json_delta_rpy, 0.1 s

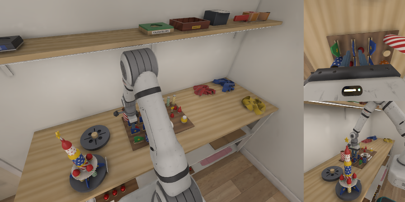R 550 5 887, 0 0 -100, 100 -1 0, 24. Camera 0 115 1586, 68 -31 -66, -42 -91 0

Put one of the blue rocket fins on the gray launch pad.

{"arm": {"position": {"x": -0.4, "y": 1.2, "z": -3.9}}}
